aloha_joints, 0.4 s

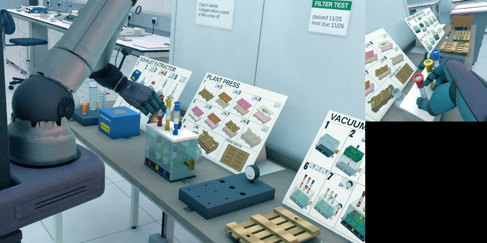R joints -17 50 33 92 97 -88 16, 578 174 982, 71 -13 -69, -12 -99 6, 15, tips 15 26 124, 15 69 125, 7 42 71, -10 41 63, -22 40 57. Torso joints 700. Base. Camera -375 -707 1340, 74 61 -29, 65 -76 7
[-0.298, 0.871, 0.573, 1.604, 1.697, -1.533, 0.278, 0.16, 0.015, 0.026, 0.124, 0.015, 0.069, 0.125, 0.007, 0.042, 0.071, -0.010, 0.041, 0.063, -0.022, 0.040, 0.057, 0.700, 0.000, 0.000, 0.000]

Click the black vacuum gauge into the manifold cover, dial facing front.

[-0.276, 0.704, 0.594, 1.896, 1.636, -1.486, 0.452, 0.17, 0.015, 0.025, 0.124, 0.015, 0.069, 0.125, 0.006, 0.044, 0.074, -0.010, 0.041, 0.065, -0.022, 0.039, 0.060, 0.700, 0.000, 0.000, 0.000]
